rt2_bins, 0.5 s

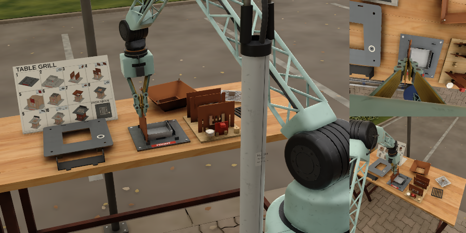R 871 282 114, 0 -1 -100, -1 -100 1, 2. Camera -765 568 852, 88 -23 -42, -27 -96 -5

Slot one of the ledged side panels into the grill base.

0 128 128 127 128 128 128 223
